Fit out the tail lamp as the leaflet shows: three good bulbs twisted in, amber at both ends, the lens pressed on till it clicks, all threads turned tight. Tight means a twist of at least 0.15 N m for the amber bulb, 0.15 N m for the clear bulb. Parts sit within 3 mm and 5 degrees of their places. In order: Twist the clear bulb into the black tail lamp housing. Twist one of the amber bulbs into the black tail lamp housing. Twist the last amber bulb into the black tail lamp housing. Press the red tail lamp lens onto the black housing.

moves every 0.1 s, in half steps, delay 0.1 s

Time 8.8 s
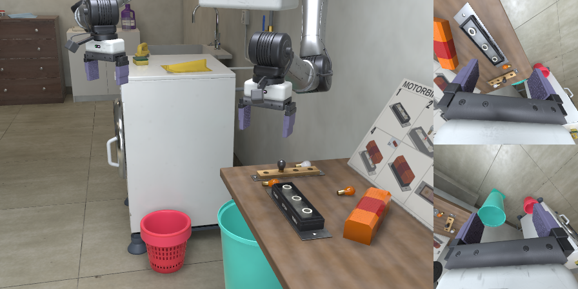C521 R428569545500600500414500550094e401530623 L529582484500600500414500550094e568564551

hold
hold
hold
hold
hold
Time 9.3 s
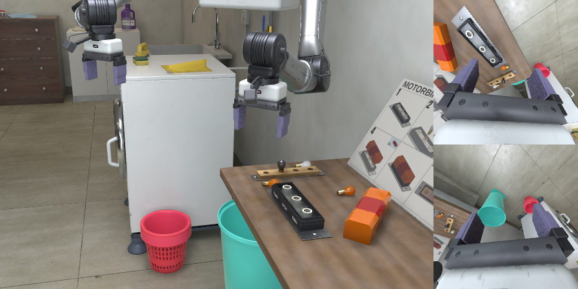C521 R427569547500600500414500551094e401530624 L528583485500600500414500551094e567564551

L507506513500496500463
L517514527500490500500
L531526549500484500500e538528543
L543534568500480500500e556534559
L550540582500478500500e556538577
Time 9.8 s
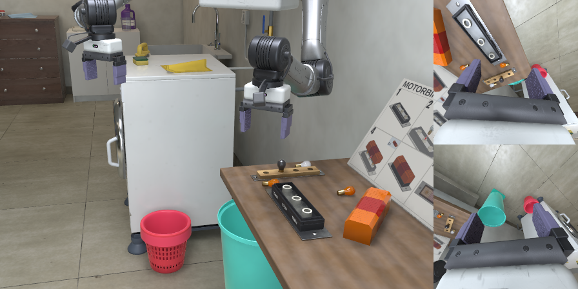C521 R427569547500600500414500551094e401530624 L534587494500600500409500542077e575569560

L550544586500478500500
L550544586502478500500
L552544585502478500500
L552544585500478500500
L552544585500478500500
